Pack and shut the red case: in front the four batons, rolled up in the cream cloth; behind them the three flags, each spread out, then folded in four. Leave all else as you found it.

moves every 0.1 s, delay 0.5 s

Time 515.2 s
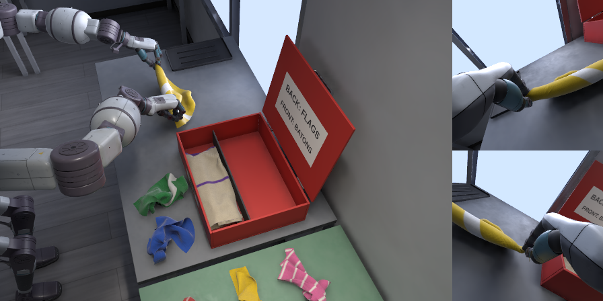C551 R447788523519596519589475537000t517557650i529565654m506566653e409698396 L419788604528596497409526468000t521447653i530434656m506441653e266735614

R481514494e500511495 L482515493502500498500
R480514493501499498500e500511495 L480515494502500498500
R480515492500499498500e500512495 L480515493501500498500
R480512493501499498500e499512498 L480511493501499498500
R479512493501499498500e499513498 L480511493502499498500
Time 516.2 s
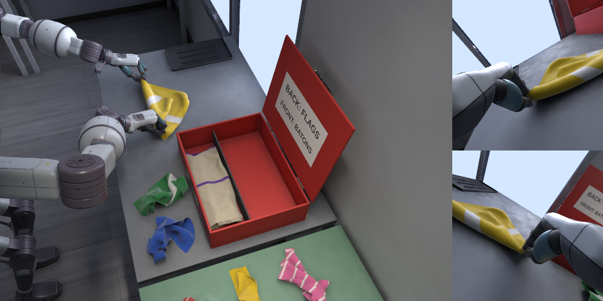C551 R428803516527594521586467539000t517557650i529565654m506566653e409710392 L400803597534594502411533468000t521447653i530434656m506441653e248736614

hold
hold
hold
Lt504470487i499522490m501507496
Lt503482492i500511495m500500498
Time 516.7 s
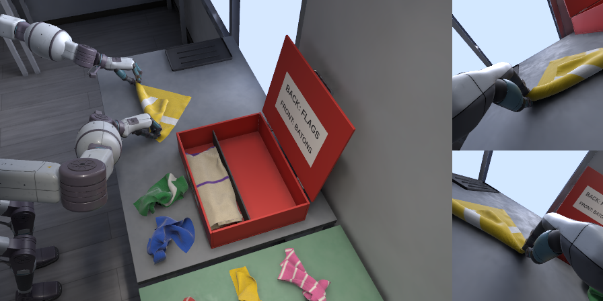C551 R425805515528594521586466539000t517557650i529565654m506566653e409712392 L397805596535593503412534468000t521447653i530434656m506442653e245736614

Lt501501498i500498498m499488502
Lt500512500i499491499m499487500
Lt500514501i499492499m500484502
Lt500513501i499493500m500491500
Lt500504500i500497500m500497500
Li500500501
Lt500502500i500498500m500498500
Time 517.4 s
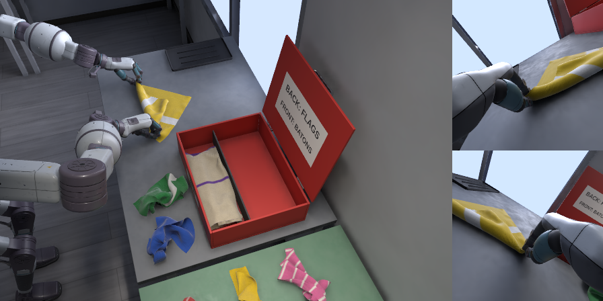C551 R425805515527594522586466539000t517557650i529565654m506566653e409712392 L397805596535594503412534468000t522448652i531431655m506435654e246736614

L499500501t500506500i500494500m500494500
L498500502t500507501i500493500m500493501
L497499502t499507500
Lt499506500m500498500
L499500501t499506501
L501498500500501501500t499504501
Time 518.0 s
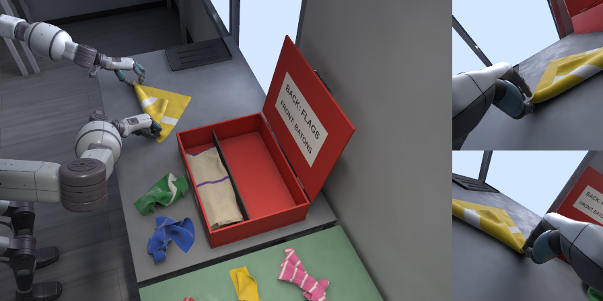C551 R425805515527594522586466539000t517557650i529565654m506566653e409712392 L397805596535593503412534468017t522461653i530423655m506423654e245736614

L504489499501503502500
L508482497501506503500
L513478495501507503500t500498500
L517481493500507504500t500500499i500498499m500497500
L520485491500506504500t500503499i500495499m500495500
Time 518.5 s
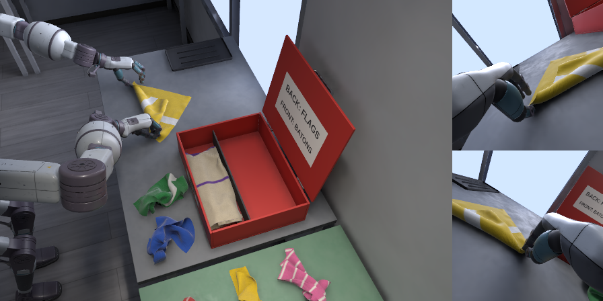C551 R425805515527594522586466539000t517557650i529565654m506566653e409712392 L396804597535594503412534469030t522467653i530417655m506417654e245735614

L522487491501506503500t500503500i500495500m500495500
L523490490501506503500
L523491491501506503500
L524492490500507504500
L524493491501507504500
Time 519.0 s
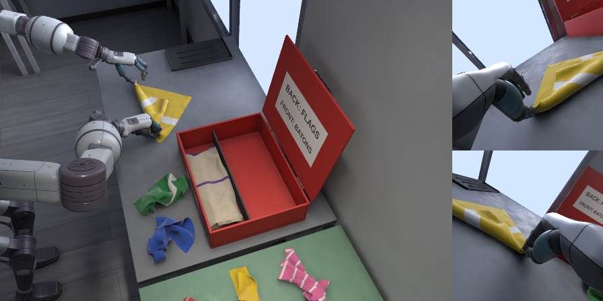C551 R425805515528594521586466539000t517557650i529565654m506566653e409712392 L401796594530595501407530478033t521469653i530416654m506415654e251733615

L524494489501507503500e529500498
L524496489501506503500
L524496490501506503500
L525497490500506503500
L524498490501506503500
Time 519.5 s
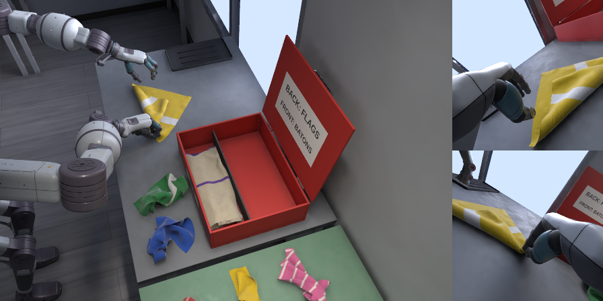C551 R425805515528594521586466539000t517557650i529565654m506566653e409712392 L412791589525597499404524489040t521472653i530412655m506412654e264735614

L524500490501506504500
L524499489501506503500
L524500489501506503500
L525501489501507503500
L525502490501507503500
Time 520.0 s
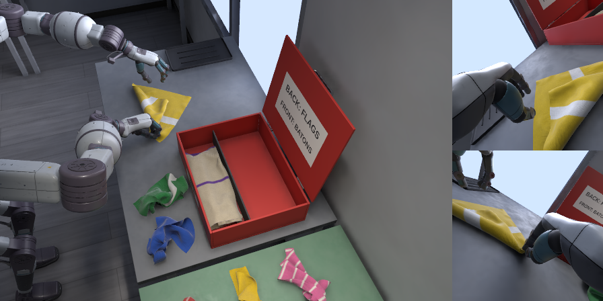C551 R425805515528594521586466539000t517557650i529565654m506566653e409712392 L424789584519598498402519500040t521472653i530412655m506412654e279736612

L524504490501506503500
L524505490501506503500e530499488
L523508490501506504500
L523509491501506503500
L521512490501506503500
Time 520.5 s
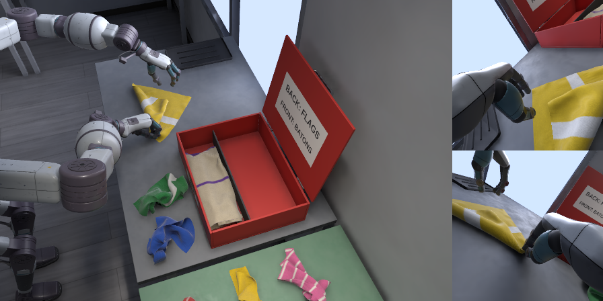C551 R425805515528594521586466539000t517557650i529565654m506566653e409712392 L436790579513599498401513511040t521472653i530412655m506412654e294738607

L519515492501506503500
L515518494501506503500
L510519496501506503500
L504513498
hold
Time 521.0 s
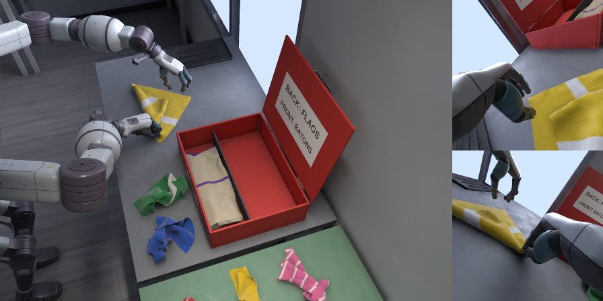C551 R425805515528594521586466539000t517557650i529565654m506566653e409712392 L448793574507600499403507522040t521472653i530412655m506412654e309739600

hold
hold
L500500500
hold
hold
